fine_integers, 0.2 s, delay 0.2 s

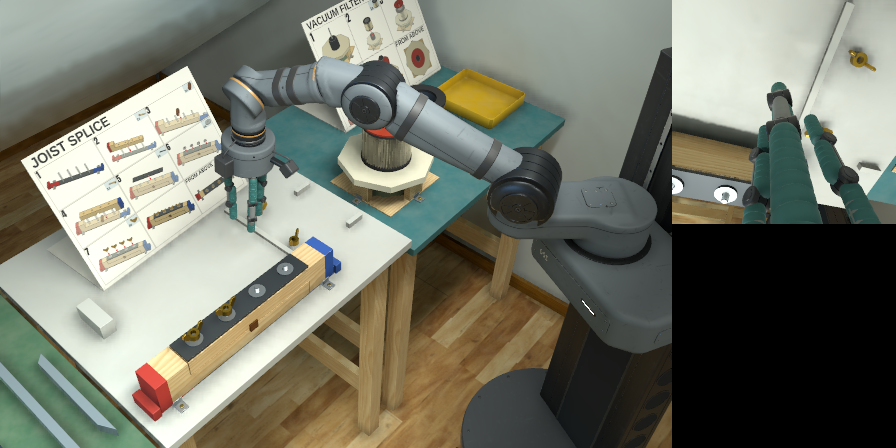R 597 -403 102, 9 -3 -100, -6 -100 3, 44. Base. Camera 820 678 1107, -26 -68 -69, -93 37 -1
59731,-40262,10247,31077,-902,1431,4427,0,0,0

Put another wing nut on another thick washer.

55724,-48628,7023,30651,2035,1852,4427,-7,13,0
